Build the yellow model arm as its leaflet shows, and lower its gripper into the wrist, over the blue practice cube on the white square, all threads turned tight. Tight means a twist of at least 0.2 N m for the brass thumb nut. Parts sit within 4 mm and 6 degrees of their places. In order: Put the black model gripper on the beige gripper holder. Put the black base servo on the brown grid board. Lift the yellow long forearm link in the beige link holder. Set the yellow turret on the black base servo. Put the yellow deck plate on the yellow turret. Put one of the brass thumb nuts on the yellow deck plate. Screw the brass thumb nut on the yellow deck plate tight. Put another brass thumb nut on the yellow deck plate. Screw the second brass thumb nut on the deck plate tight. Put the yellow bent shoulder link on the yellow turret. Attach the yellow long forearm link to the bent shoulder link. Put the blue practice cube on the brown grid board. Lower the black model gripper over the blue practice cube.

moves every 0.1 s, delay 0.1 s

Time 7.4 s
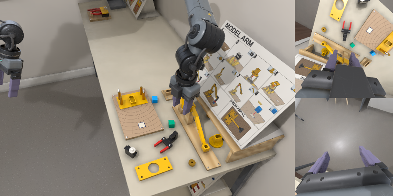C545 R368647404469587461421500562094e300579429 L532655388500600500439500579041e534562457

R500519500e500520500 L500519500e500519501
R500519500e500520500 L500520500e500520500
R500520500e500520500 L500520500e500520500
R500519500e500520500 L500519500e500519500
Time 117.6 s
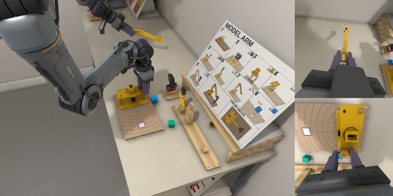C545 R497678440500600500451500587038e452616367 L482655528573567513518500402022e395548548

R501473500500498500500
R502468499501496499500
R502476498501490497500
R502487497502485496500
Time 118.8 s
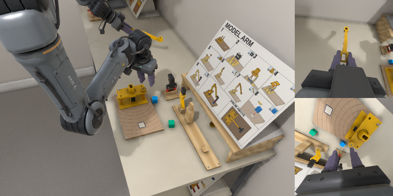C545 R502662434516598511412509546038e455618348 L482655528573567513518500402022e395548548

R509500489500484493500
R509500489500484493500
R509501488500484493500
R510502487500483493500
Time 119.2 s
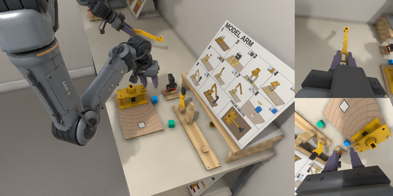C545 R506662429523596516404519522038e451618341 L482655528573567513518500402022e395548548

R511502487499484492500
R510502487498484492500e490499488
R511502487498484492500
R510503488499485491500
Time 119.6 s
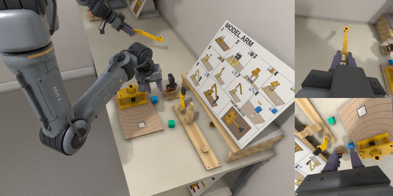C545 R511663423529593521405530497038e446618336 L482655528573567513518500402022e395548548

R511503487498485491500
R512503486498485491500
R512503487498484491500
R512504487497485491500
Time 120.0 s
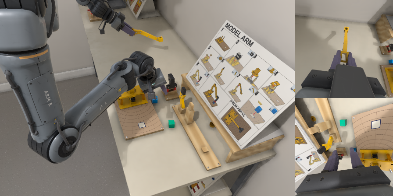C545 R516664417536590526413543474038e442617329 L482655528573567513518500402022e395548548

R512504487497485491500
R513504487496485490500
R512504487496486490500e506495481
R512505487496486490500
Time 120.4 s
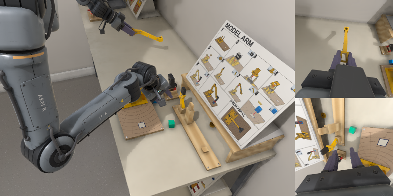C545 R521666411543585530429552452038e444615321 L482655528573567513518500402022e395548548

R512505488496486490500
R514505487496486490500
R514505488495486490500
R513505489495486489500
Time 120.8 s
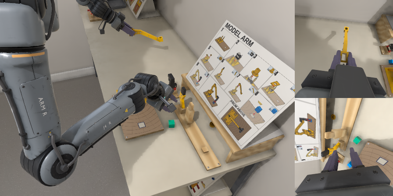C545 R527668406548580535450558435038e449611313 L482655528573567513518500402022e395548548

R513506489495487489500
R513506488495487489500
R514506489495487489500
R514507489494487489500
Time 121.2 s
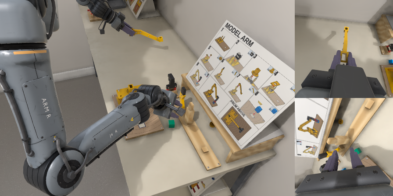C545 R533671401554575539475558422038e455607306 L482655528573567513518500402022e395548548

R514506491494488488500
R514506491494488488500
R514507492493488489500
R516507492493489488500
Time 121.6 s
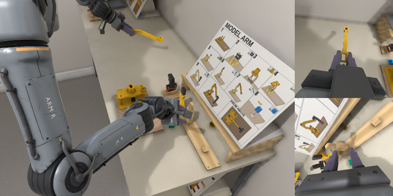C545 R539674396559569543501552415038e460604302 L482655528573567513518500402022e395548548

R515507493493489488500
R515507494493489488500
R515508495493489487500
R516508497493490487500
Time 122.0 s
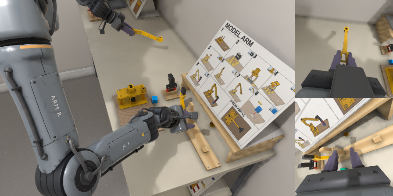C545 R546677393564562546525540412038e465603303 L482655528573567513518500402022e395548548

R515508498492490488500
R516508500492490487500
R517509501492491487500
R516509503492491487500
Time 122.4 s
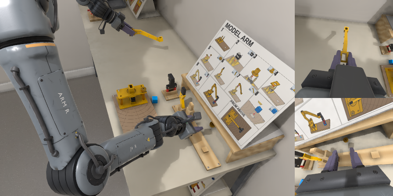C545 R553681393568555549545522414038e469604306 L482655528573567513518500402022e395548548

R516508505492492488500
R514508506493493490500
R511506505495495492500
R507504503497497495500
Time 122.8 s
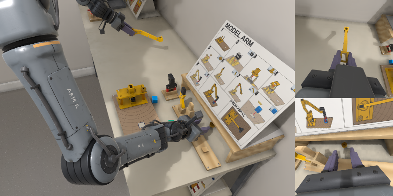C545 R560685395571548552558503418038e473605313 L482655528573567513518500402022e395548548

hold
hold
hold
hold
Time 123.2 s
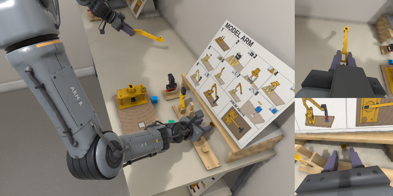C545 R561685395571547552559500419038e474606313 L482655528573567513518500402022e395548548

R503502502
R507505505500499500500
R510507508500498500500
R513508510
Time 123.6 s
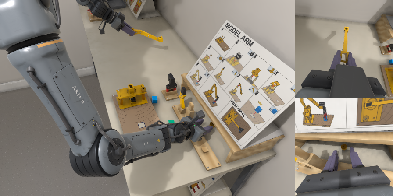C545 R564687397570547553560500420038e476606317 L482655528573567513518500402022e395548548

R515510512
R516510513
R514509511
R512508508
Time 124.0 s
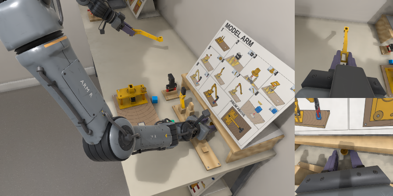C545 R571692403570547553560500420038e480608328 L482655528573567513518500402022e395548548

R509506506
R506505505
R503502503
R501501501
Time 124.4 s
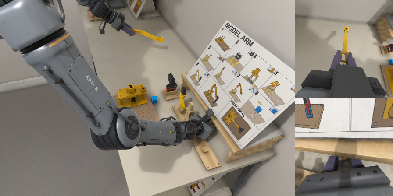C545 R574694405570547553560500420038e482608333 L482655528573567513518500402022e395548548

hold
R500500500500500500462
hold
hold
hold
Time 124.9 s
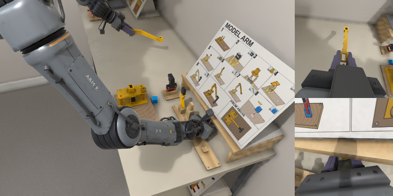C545 R574694405570547553560500420038e482608333 L482655528573567513518500402022e395548548

hold
hold
hold
hold
R496496497
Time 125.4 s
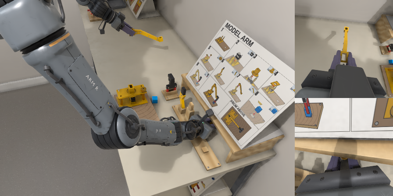C545 R574694405570547553560500420026e482608333 L482655528573567513518500402022e395548548

R492493493
R486490488
R482487486
R480487485e485496469
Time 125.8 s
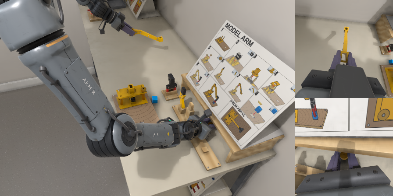C545 R569690401570547553560500420026e478607322 L482655528573567513518500402022e395548548

R480486485e485495471
R480486485e487493471
R479486485e487492473
R470486490
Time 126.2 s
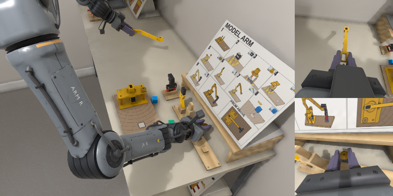C545 R560684394570547553560500420026e472604309 L482655528573567513518500402022e395548548

R461485496500502500500
R455486507500503500500
R454487516501503500500
R454488522501503500500
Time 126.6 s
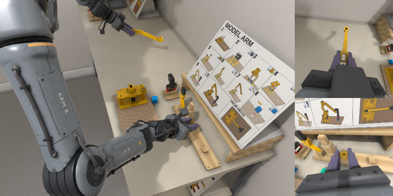C545 R542677394572548551558500419026e462603302 L482655528573567513518500402022e395548548

R454488524500502499500
R455489526500502499500
R456489527500503500500
R456490528
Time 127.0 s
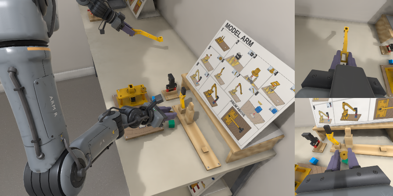C545 R522672405574547548555500417026e452608307 L482655528573567513518500402022e395548548

R456491529500502500500
R457492529500503500500
R457492530
R457493530500502499500
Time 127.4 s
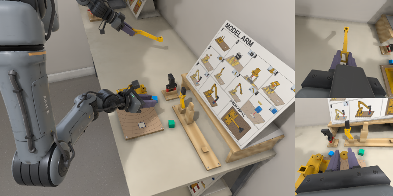C545 R502668418575548546552500415026e440613317 L482655528573567513518500402022e395548548

R457495530500503499500e487510533
R457497531500503500500e502510536
R460498531500503500500e501509540
R461503529500503500500e488506540
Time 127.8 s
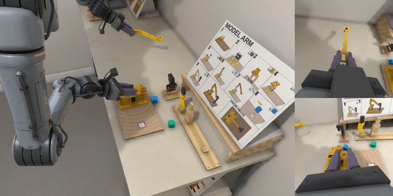C545 R483666432577547543549500413026e436617333 L482655528573567513518500402022e395548548

R465508525500503500500
R477511516
R490511508500501500500
R498507502
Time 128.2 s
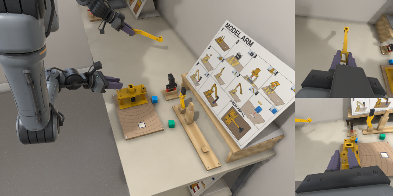C545 R470670441579547540545500411026e429617345 L482655528573567513518500402022e395548548

hold
hold
hold
R500502501
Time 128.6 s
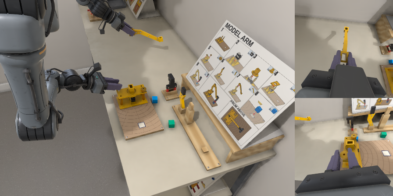C545 R470671441579547540545500411026e429617345 L482655528573567513518500402022e395548548

R500505501
R500506501
R500506500
R500506500
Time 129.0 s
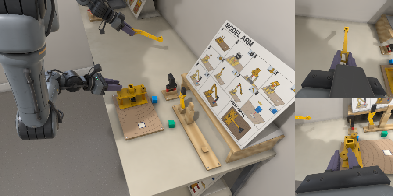C545 R470673442579547540545500411026e428617346 L482655528573567513518500402022e395548548

R500507500500500501500
R501506501
R500504501
R500504501
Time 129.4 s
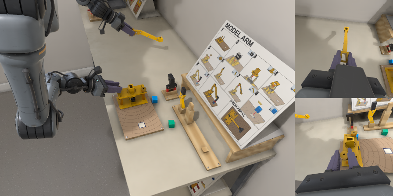C545 R470675441579547540545500411026e428617347 L482655528573567513518500402022e395548548

hold
hold
R500504501500500501512
hold
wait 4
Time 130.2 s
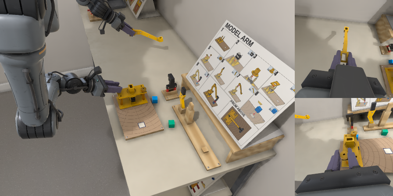C545 R470675441579547540545500410026e428617347 L482655528573567513518500402022e395548548

hold
hold
R500500500499499501500
R500500500498499503500
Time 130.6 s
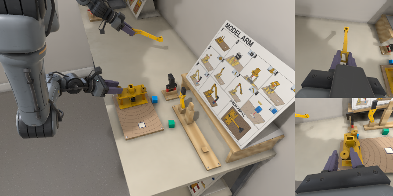C545 R469676442578548540545500411038e428617347 L482655528573567513518500402022e395548548

R500501500496499506500
R500501500494498509500
R501500500493498512500e513502496
R501500501492498514500e529503501
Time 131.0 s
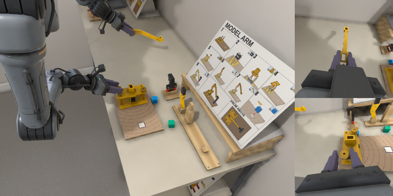C545 R469676442570561537547499412038e431618345 L482655528573567513518500402022e395548548

R501501501491497514500e539503505
R500502500491497514500e538502507
R499502500491498514500e532500508
R499502500491498514500e526499507
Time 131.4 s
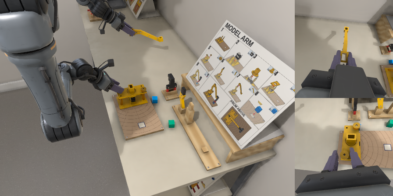C545 R469677442554579530551498414038e447619348 L482655528573567513518500402022e395548548

R499502500491497515500e520499505
R499502499490497515500e517499503
R499501499491498514497e512498502
R500501500491498514500
